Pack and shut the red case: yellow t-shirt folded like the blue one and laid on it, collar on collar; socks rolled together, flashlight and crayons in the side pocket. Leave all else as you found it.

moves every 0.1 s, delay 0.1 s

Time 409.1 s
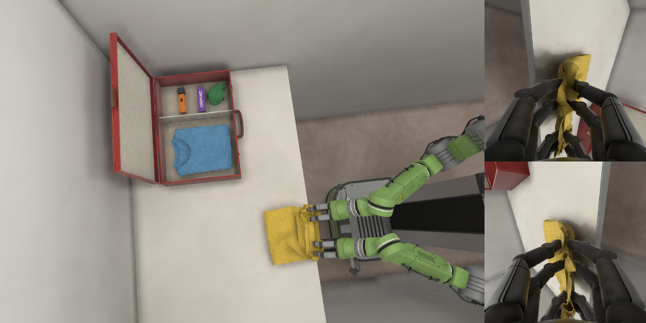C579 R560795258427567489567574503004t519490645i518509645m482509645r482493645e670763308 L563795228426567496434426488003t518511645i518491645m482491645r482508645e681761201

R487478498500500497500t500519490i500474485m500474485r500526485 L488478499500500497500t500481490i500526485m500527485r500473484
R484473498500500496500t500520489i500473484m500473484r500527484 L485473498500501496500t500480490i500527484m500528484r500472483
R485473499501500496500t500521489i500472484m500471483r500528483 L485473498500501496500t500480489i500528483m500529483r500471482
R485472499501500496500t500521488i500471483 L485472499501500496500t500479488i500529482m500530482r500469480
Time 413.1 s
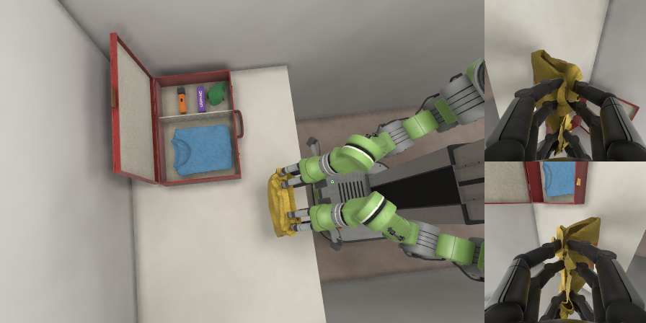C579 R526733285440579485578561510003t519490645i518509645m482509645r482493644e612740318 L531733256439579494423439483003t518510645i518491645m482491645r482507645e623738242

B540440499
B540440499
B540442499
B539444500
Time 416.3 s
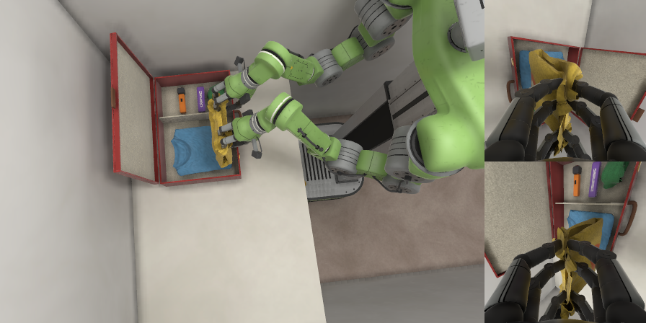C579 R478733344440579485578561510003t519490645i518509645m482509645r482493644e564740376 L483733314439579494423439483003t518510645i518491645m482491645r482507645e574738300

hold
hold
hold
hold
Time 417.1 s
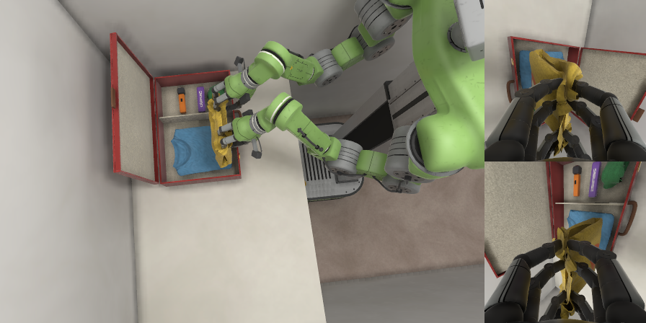C579 R478733344440579485578561510003t519490645i518509645m482509645r482493644e564740376 L483733314439579494423439483003t518510645i518491645m482491645r482507645e574738300

R503522502501500496500 L503522501501500496500
R504528502501499495500 L504528502501500495500
R504527501501499496500 L504527502501500495500
R504527502501500496500 L505527502501500496500
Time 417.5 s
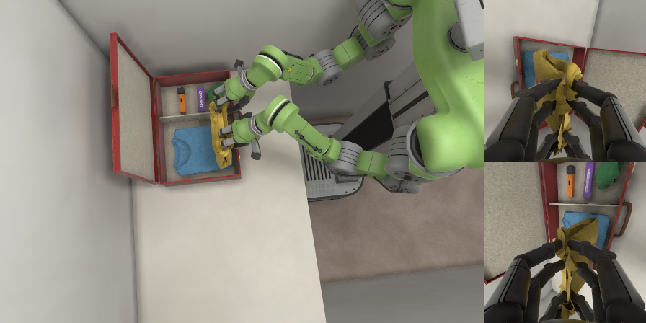C579 R479740344444582486581558511003t519490645i518509645m482509645r482493644e565742377 L484740315442581494420442483003t518510645i518491645m482491645r482507645e576740299

R504526502501500495500 L504526501501500496500
R503525501501499495500 L503526501501500495500
R500525501501499496500 L501524501501500495500
R497522500500500496500 L497522500501500496500
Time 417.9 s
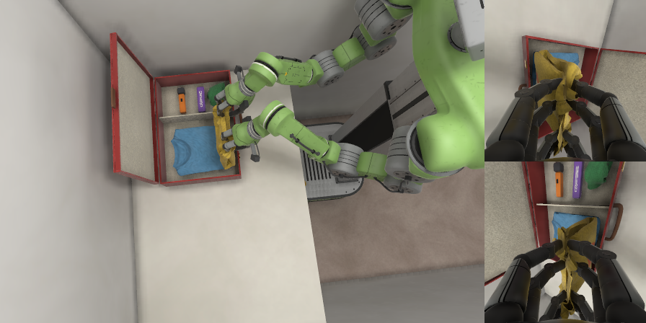C579 R480751345450585487585552512003t519490645i518509645m482509645r482493644e567746379 L485751315448585495416448482003t518510645i518491645m482491645r482507645e577743298

R494519499500500497500 L494519499
R492516499500500498500 L492517499500500498500
R491515498501500498500 L491515498500500498500
R489515498501500498500 L490515498501500498500
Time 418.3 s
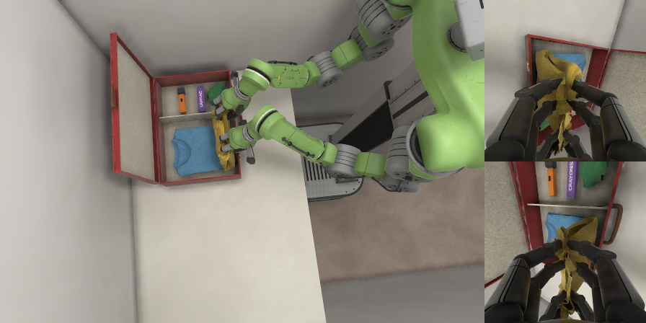C579 R477760345454588487587548513003t519491645i518510645m482509645r482493644e566748378 L483760315452588496414452482003t518510645i518491645m482491645r482507645e576745298

R488515497500500498500 L488515497501500498500
R486515497500500497500 L486515497501501497500
R484515497500500497500 L484515496500501497500
R482515497501500497500 L482515496500500497500
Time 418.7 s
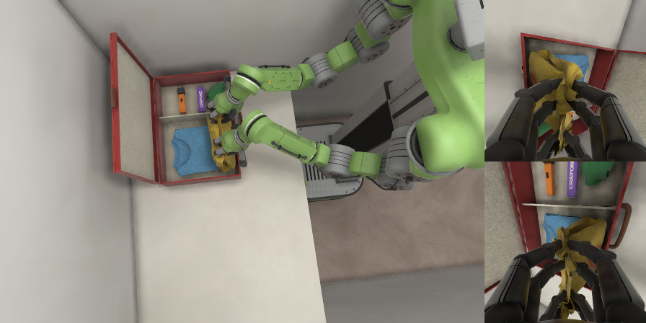C579 R472766344457589488589544513003t519491645i518510645m482509645r482494644e562748377 L477766314456590497412456482003t518509645i518491645m482491645r482507645e571746298

R481515496501499497500 L481515496501500497500
R480515496500499497500 L480514496501500497500
R481515496500500497500 L481515496501500497500
R481515496500500498500 L481515496501500498500
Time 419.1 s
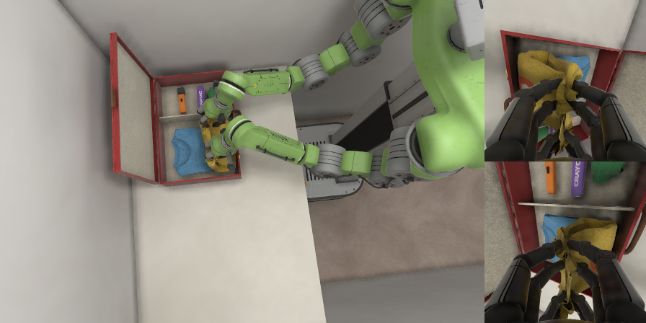C579 R464772342462592488591540515003t519491645i518510645m482509645r482494644e554746375 L469772313460592497410460482003t518509645i518491645m482491645r482507645e564745299

R481515496500500498500 L481515496501500498500
R481514496501500497500 L481515496501500497500
R482513496501500497500 L482514496
R489509498 L489508497500501499500
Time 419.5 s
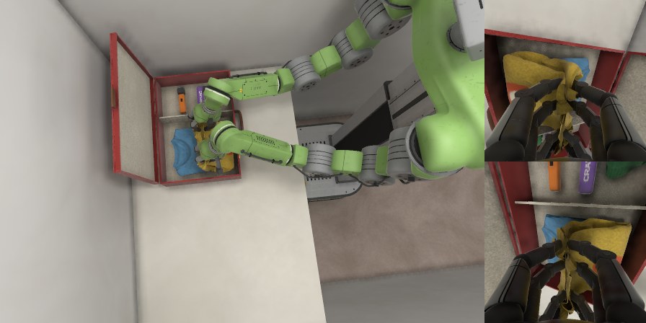C579 R455778340466593489592535515003t519491645i518510645m482509645r482494644e546743373 L461779311465594498408465481003t518509645i518491645m482491645r482507645e556743299

L497503499
hold
R502499500
hold
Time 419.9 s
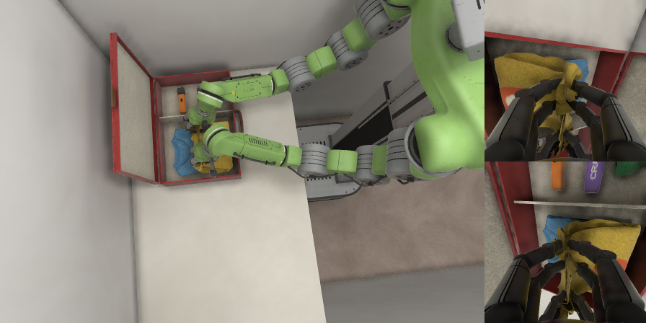C579 R452781340468594489593534515003t519491645i518510645m482509645r482494644e543742372 L457781310466594499408466482003t518509645i518491645m482491645r482507645e553742299

hold
hold
hold
hold
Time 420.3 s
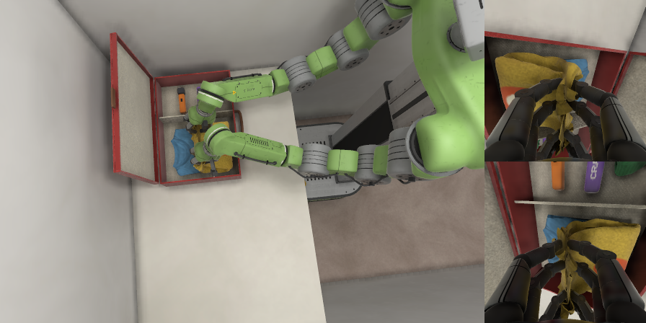C579 R452781340467594489593534515003t519491645i518510645m482509645r482494644e543742372 L457781310465594499408466482003t518509645i518491645m482491645r482507645e553742299

R501500501
hold
hold
hold
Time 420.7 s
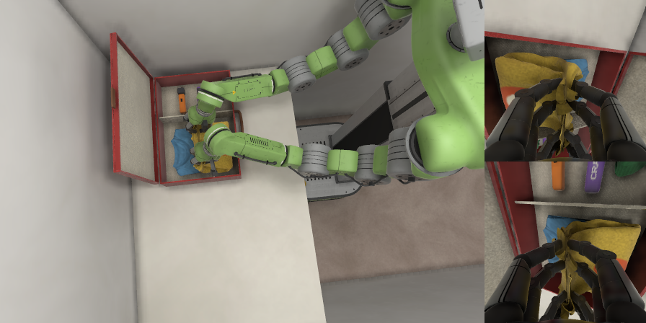C579 R452781340467594489593534515003t519491645i518510645m482509645r482494644e543742372 L458781310465594499408466482003t518509645i518491645m482491645r482507645e553742299

hold
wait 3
R494507498500500499500 L494507498500500498500
R486514496500500497500 L486514496501500497500
R481518495501500496500 L481518495501500496500
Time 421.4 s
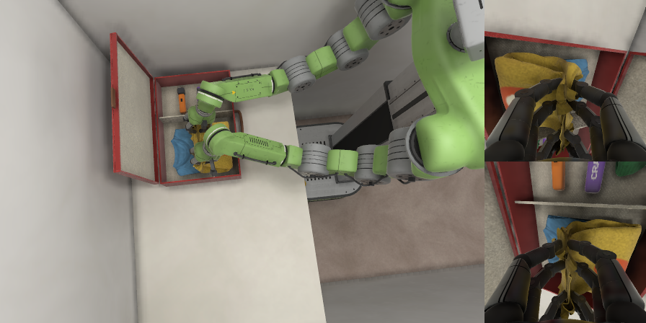C579 R451781340468594489593534515003t519491645i518510645m482509645r482494644e542742372 L457781310466594499407467482003t518509645i518491645m482491645r482507645e552741299

R481518495501500496500 L481518495501500496500
R483517495500500496500 L483517496501500497500
R485516496500500497500 L486516496501500497500
R487515497501499497500 L488515497501500497500
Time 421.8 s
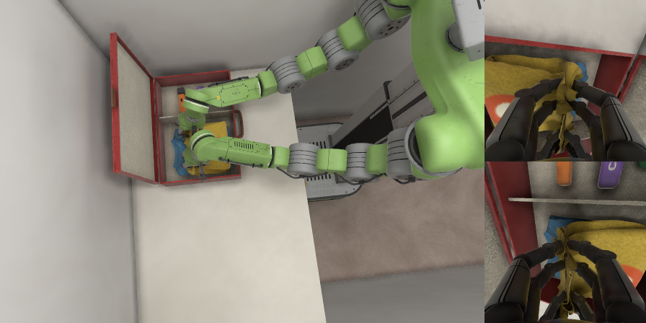C579 R443789337474596490595527515003t519491645i518510645m482509645r482494644e533736369 L448789308472596500406473482003t518509645i518491645m482491645r482507645e543737298

R489515498501499497500 L489515497501500497500
R490515498500500497500e476463494 L490515497501500497500e488492499
R491515497500500496500e475462493 L491515497501500496500e479482499
R492512498500500497500e475466493 L492514498500501496500e479475500
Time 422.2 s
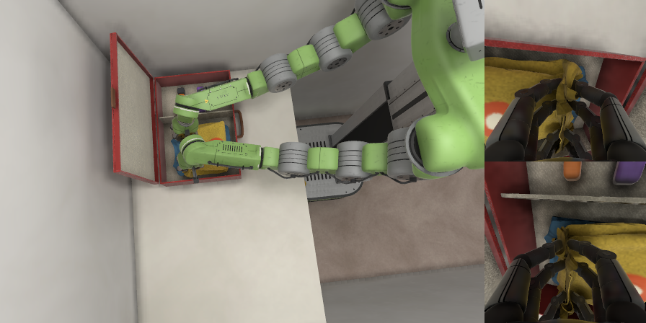C579 R438796336479597491596522516003t519491645i518510645m482509645r482494644e524727366 L443796307477597501404478481003t518509645i518491645m482491645r482507645e535733298

R493512499501500498500 L494512498500501497500i500535477
R497508499500500499500 L496509498501500498500
R502503500500500499500e490480497
L501502500
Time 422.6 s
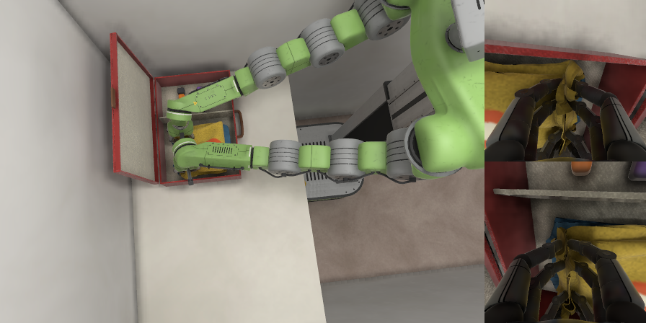C579 R434800335483598492597518517003t519491645i518510645m482509645r482494644e515714364 L440800306482598502403483482003t518509645i518491645m482491645r482507645e527725298

L502502500
hold
hold
hold
R501501500500500501500r500532479 L501501500499500502500r500466477
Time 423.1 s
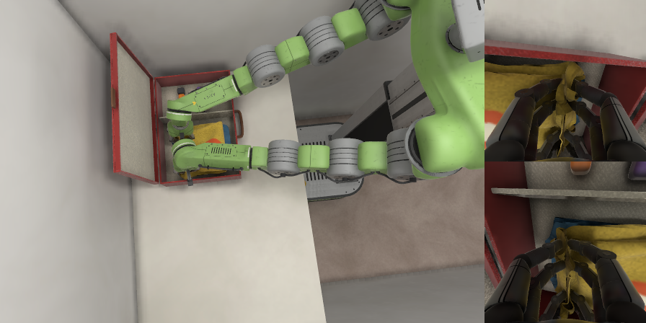C579 R434800335483598492597518517003t519491645i518510645m482509645r482494644e514712363 L440801306482598502403483481003t519509645i518491645m482491645r482507645e527725297

R500501500500501502500i500466478m500466478r500531479e505508501 L501500500t500477487i500534478m500534478r500467478
R500501500499501503500t499518491i500473485m500474485r500524486e506519502 L500500500500501503500t500483491i500526485m500526485r500475485
R501500501499501503500t499505498i500490496m500490496r500506497e509524504 L499500500500501503500t500495498i500509496m500509496r500492496
R501500501t500496501i500502501m500503501r500494502e510519503 L500501499499500503500t500504502i500497501m500497501r500505501
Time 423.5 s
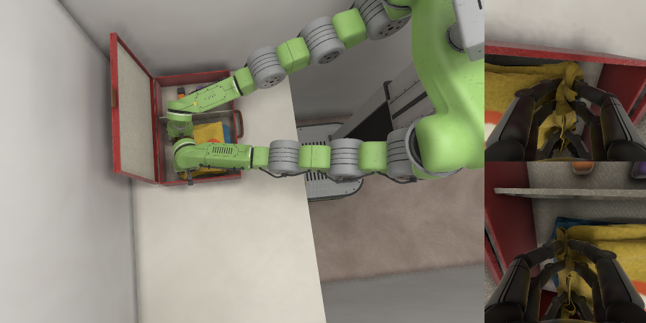C579 R433800335481598492597520516003t519491645i518510645m482509645r482494644e515715364 L439800306480598502404480482003t519509645i518491645m482491645r482507645e528726298

R500499500500500503500t500494501i500505501m500506501r500491502e505514502 L499499499499500503500t500506501i500494501m500494501r500509501
R500499500500500503500t500494501i500507501m500508501r500489502e504511502 L499500499500500503500t500506501i500493501m500492501r500510501
R500498500499501504500t500495501i500507501r500493501e504508502 L499498500500501503500i500494501m500494501r500507501
R500498500499501504500i500507500m500504500r500495500 L500499500499501503500t500504500i500493500m500495500r500504500e503505500
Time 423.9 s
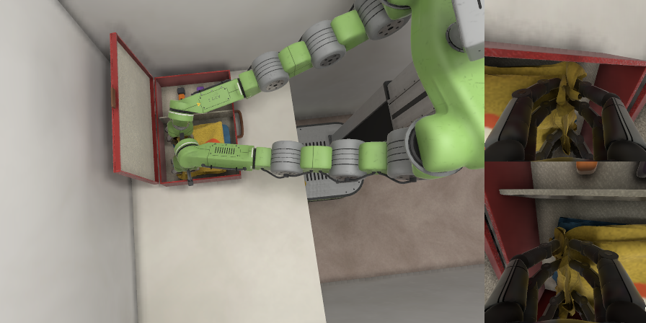C579 R433800335478597491596523515013t519485646i518514646m482514646r482486646e519723365 L438800305476597501404476482014t519516646i518486646m482486646r482514646e530728297

R500498500499501503500t500498500i500503500r500498500e502505501 L500498500499500504500t500502500i500494500m500497500r500502500e503505500
R499499501499501503500i500501500e501503501 L498499499500500504500i500498500e502504500
R496497500499501505500m500502500r500499500 L494498499500500505500r500501500
R497500500500501505500m500501500 L493499499499501505500
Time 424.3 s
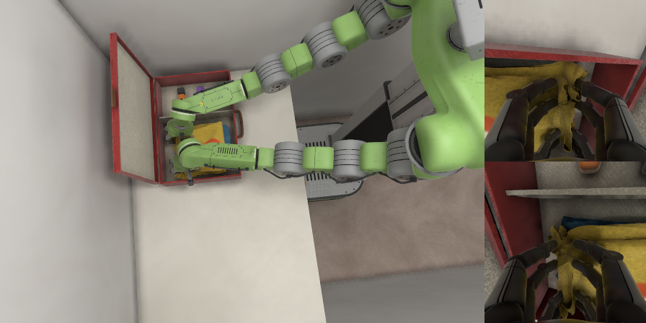C579 R431799335473596490595528513021t519481647i518519646m482518646r482482647e521727365 L437799305471596500406472483024t519519647i518479646m482481646r482518646e532731297

R495499500499501505500t500499500m500501500r500499500 L494499500499501505500t500501500m500499500r500501500
R495499500499501505500 L494498500499500505500i500501500
R496499500499501505500 L495499499499500505500
R499499500 L497499499
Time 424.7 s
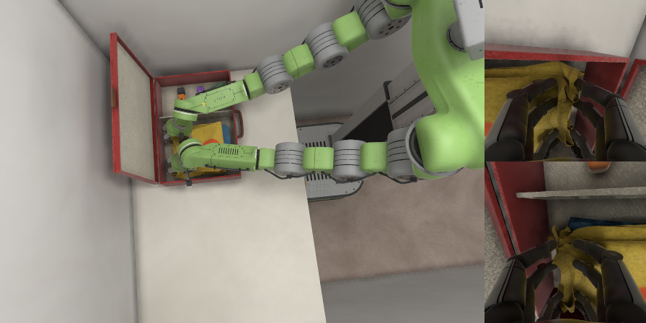C579 R429799335466594490593535512022t519481647i518519647m482519646r482481647e523730366 L434799305465594500408465484024t519520647i518480647m482481646r482519646e533732298

hold
R500499500 Li500502499
hold
hold
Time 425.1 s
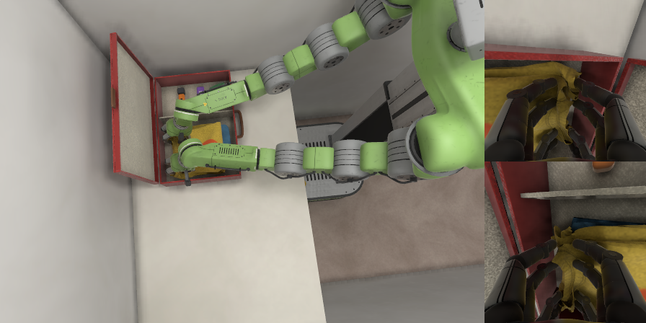C579 R428798335464593490592537511022t519480647i518519647m482519646r482481647e524731366 L433798305462593499408463485024t519520647i518480647m482480646r482519647e533732298

hold
hold
R503500501 Li500501500
L502500501
hold
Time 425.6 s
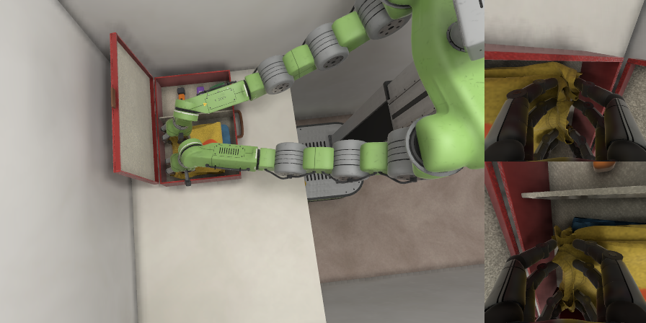C579 R428798335464593490592537511022t519480647i518519647m482519646r482481647e524731366 L433798305462593499408463485023t519520647i518481646m482480646r482519647e533732297

Ri500501500
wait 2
R501499500500500502500t500498500i500502500m500503500r500498500 L500499499500500502500t500502500i500498500m500498500r500502500
R500498500500500504500t500497500i500503500r500497500 L499499499500500504500t500503500i500497500m500497500r500503500
R500499500500500505500t500496500i500504500m500504500r500496500 L499499500499500504500t500504500i500495500m500496500r500504500
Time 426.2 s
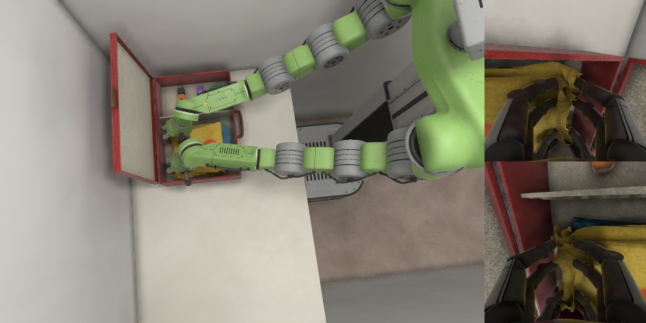C579 R428798335463592490592538511024t519480647i518520647m482520646r482480647e524732366 L432798305462592499409462485024t519520647i518481646m482480646r482520647e534733298

R500499500499500505500t500498500i500502500 L499498500499500504500t500502500
R500499500499500504500t500496500i500504500m500504500r500495500 L499499500499500505500t500504500i500495500m500496500r500505500
R499498501499500504500t500498500r500497500 L499499500500500505500t500502500i500498500r500503500
R499499500499500505500t500495500i500505500m500505500r500495500 L499499500500500505500t500504500i500496500m500495500r500505500
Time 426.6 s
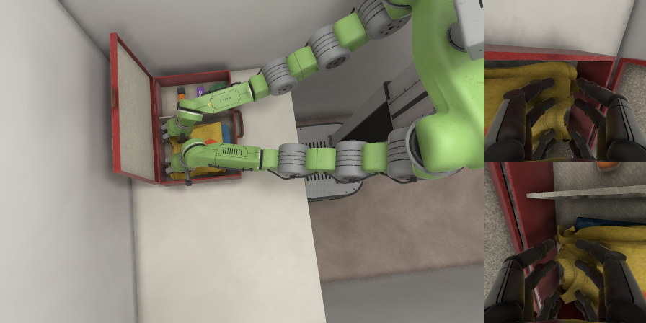C579 R427797335457590489589544511031t519476647i518523647m482524646r482476647e527736367 L431797305456590498411456485033t519524647i518475646m482476646r482524647e536736298

R499500500499501505500t500498500i500502500m500502500r500498500 L498498499499499505500i500498500m500497500r500503500
R499499500500501505500t500495500i500505500m500505500r500495500 L498500499499499504500t500505500i500495500m500495500r500505500
R499498500500500505500t500498500i500503500m500502500r500498500 L498499500499500504500t500502500i500498500m500498500r500502500
R500500500499500504500t500495500i500505500m500505500r500495500 L498499500499500505500t500505500i500495500m500495500r500505500
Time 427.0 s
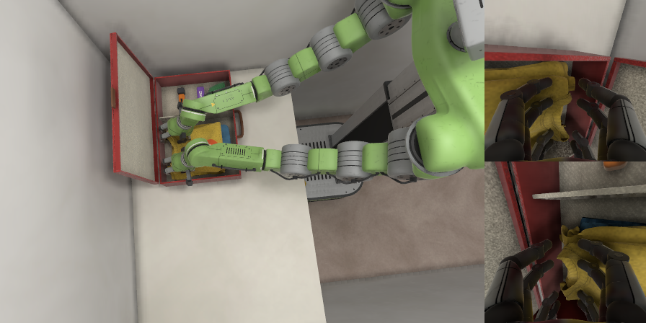C579 R426797334451587489586550510039t519472647i518528647m482528646r482472647e530739368 L430797304450587497414451485041t519528647i518472647m482472646r482528647e538738298

R499499500499500504500 L499499500499500505500
Ri500503500 Lm500497500r500503500
Lt500501500i500499500
hold
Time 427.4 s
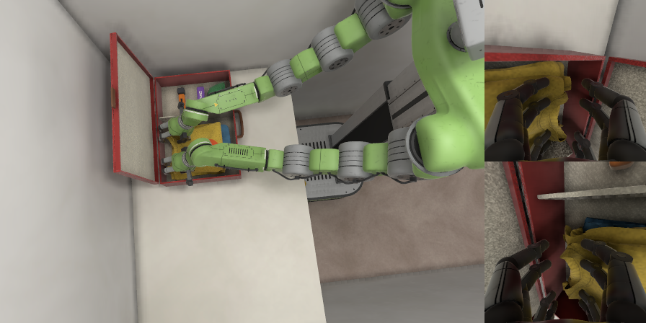C579 R425796334447584488584554509049t519467647i518532647m482532646r482468647e532741368 L429796304446584496417446485050t519533647i518467647m482467646r482533647e540740298

hold
hold
L501500500
R501500500
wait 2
R501501500
R502497500 L502496500
R504490501 L504490501
R507483501 L507484501
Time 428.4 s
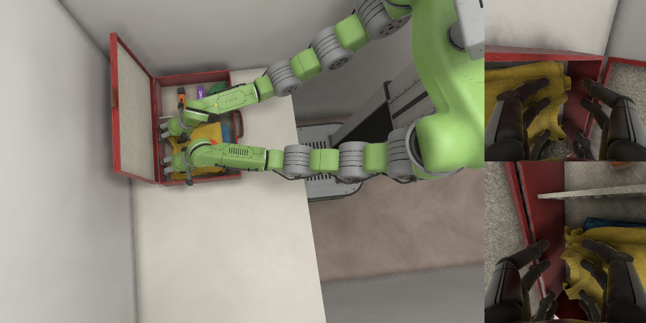C579 R425796334447584488584554509049t519467647i518533647m482533646r482467647e532741368 L429796304446584496417446485050t519533647i518467647m482467646r482533647e540740298

R509480502 L510481500
R513479504500501501500 L514478499
R519478507501501501500 L518477498499501500500
R524477508502501501500 L523476496498502500500
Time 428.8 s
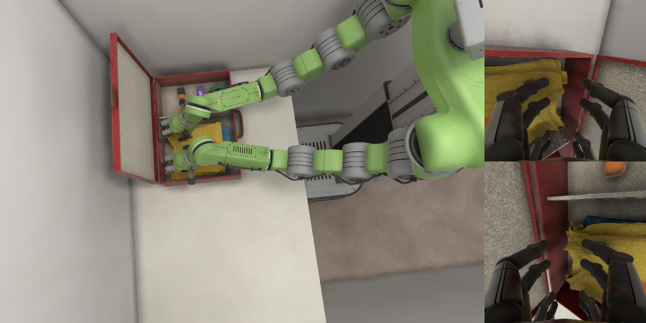C579 R428788335446584488583555509050t519467647i518533647m482533646r482467647e535743369 L433788304445584496417446485050t519533647i518467647m482467646r482533647e544742297

R526475509503502502500 L527475496497502499500
R526474510503502502500 L530475495497501499500
R526473511502502501500 L531476494497501499500
R523473512501502502500t500499500i500501500m500501500r500499500 L534480491
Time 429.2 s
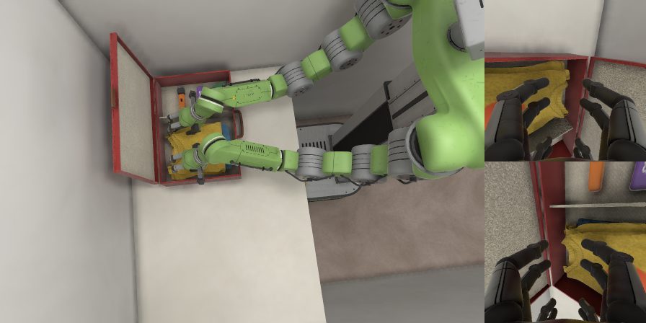C579 R438777339444582492582557509050t519467647i518533647m482533646r482467647e543749371 L443777302445584495417445489050t519533647i518467647m482467646r482533647e552745297

R519474512500502503500 L537485489500499499500
R515473513498502504500m500502500r500498500 L540489487502497498500
R513472513497503504500t500499500i500501500 L542491485502497498500
R511472514497503504500t500498500i500502500 L543492484502497498500
